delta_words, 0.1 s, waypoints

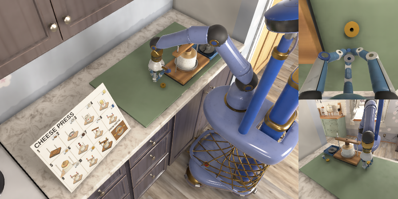R 32 1189 1106, 0 100 0, -96 0 -29, 14, tips 0 -14 146, 14 8 146, -13 7 147. Base. Camera 1231, -1 78 62, 100 1 0

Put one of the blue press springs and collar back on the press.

R right 1 up 37 tipaway 0 close 14t500507497i490495495m510494494 B500500500
